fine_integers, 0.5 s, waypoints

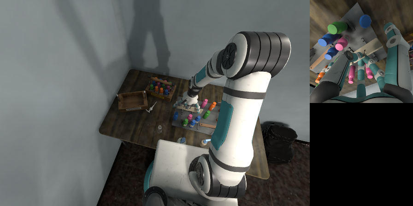R 498 66 137, 0 0 -100, 100 -6 0, 2, tips 0 -8 146, 86 -28 147, 6 7 148, -6 7 148, -86 -28 147. Base. Camera 9 201 923, 51 10 -86, 20 -98 0
49772,6558,13743,22887,21481,-5,210,0,-815,14592,8577,-2801,14659,631,720,14769,-604,725,14803,-8551,-2787,14679,0,0,0

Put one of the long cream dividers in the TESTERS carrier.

49802,6542,14375,22905,21491,-49,0,0,-714,14592,11277,-3700,12959,331,420,14569,-304,326,14603,-11251,-3686,12880,2,-8,1
